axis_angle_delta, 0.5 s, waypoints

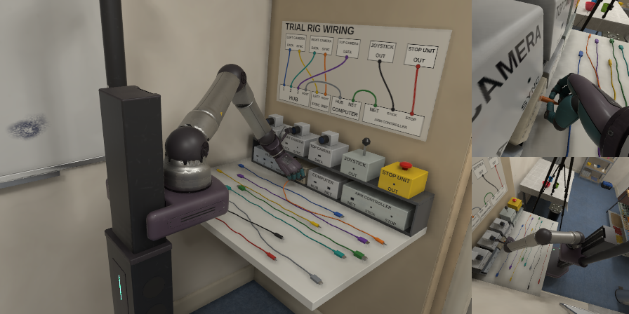R 684 121 37, 48 9 -87, 0 -99 -10, 0, tips 17 36 106, 18 56 109, 6 45 63, -10 44 55, -22 42 50. Base. Camera -447 -806 683, 60 71 -36, 77 -64 4

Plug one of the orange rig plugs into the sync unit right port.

position: 0.6 -0.2 0.3; rotation: -1.00 -0.01 0.02 17.9; thumb: 0.5 2.3 -1.5; index: 0.5 -2.2 -1.7; middle: 0.0 0.0 0.0; ring: 0.0 0.0 0.0; little: 0.0 0.0 0.0
base: 0.0 0.1 0.0
